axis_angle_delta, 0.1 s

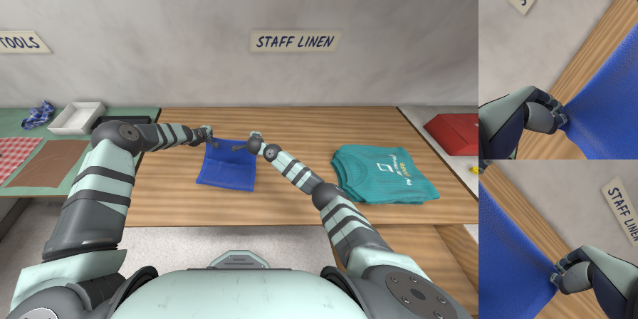R 656 -66 894, 22 -3 -97, 96 -14 22, 1, tips 13 37 101, 15 52 105, 3 49 104, -11 46 103. L 693 149 893, 23 -3 -97, -96 14 -23, 1, tips 14 -35 103, 16 -50 105, 3 -48 104, -11 -44 102. Base. Head 0 55. Camera 129 1 1517, 57 0 -82, 0 -100 0

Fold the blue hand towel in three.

right position: -1.5 0.2 1.4; rotation: -0.01 -1.00 0.00 0.9; gripper: 0.0; thumb: 0.3 1.9 -1.0; index: 0.1 -1.7 -0.7; middle: 0.1 -0.7 -0.3; ring: 0.0 0.0 0.0
left position: -1.6 0.2 1.3; rotation: -0.48 -0.88 0.00 1.1; gripper: 0.0; thumb: 0.2 -2.2 -1.2; index: 0.0 1.7 -0.7; middle: 0.1 0.6 -0.3; ring: 0.0 0.0 0.0
base: 0.0 0.0 0.0
head: 0.0 -0.1
